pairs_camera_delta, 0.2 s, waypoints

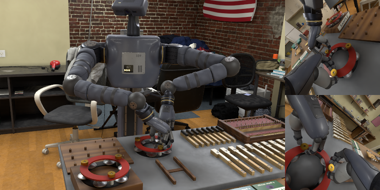R 75 212 1238, -3 96 27, 100 4 -2, 24, tips 15 27 124, 24 65 125, 5 66 125, -10 43 56, -22 42 51. L 90 181 1354, -3 96 27, 12 -27 96, 23, tips 15 -28 124, 24 -66 125, 6 -66 125, -10 -42 56, -22 -41 51. Base. Camera 584, 3 -96 -27

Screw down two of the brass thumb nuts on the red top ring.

R: position x=+0 y=+0 z=+0 rotation rx=+0.5 ry=-17.3 rz=-4.8 grip=+3 thumb thumb_x=+0 thumb_y=-2 thumb_z=+0 index index_x=+0 index_y=+3 index_z=+0 middle middle_x=+0 middle_y=+1 middle_z=+0 ring ring_x=+0 ring_y=-2 ring_z=+2 little little_x=+0 little_y=-1 little_z=+2 | L: position x=+0 y=+1 z=+0 rotation rx=+0.3 ry=-16.7 rz=-5.2 grip=+3 thumb thumb_x=+0 thumb_y=+2 thumb_z=+0 index index_x=+0 index_y=+0 index_z=+0 middle middle_x=+0 middle_y=-2 middle_z=+0 ring ring_x=+0 ring_y=+1 ring_z=+4 little little_x=+1 little_y=+2 little_z=+3 | base forward=+0 left=+0 turn_left=+0.0
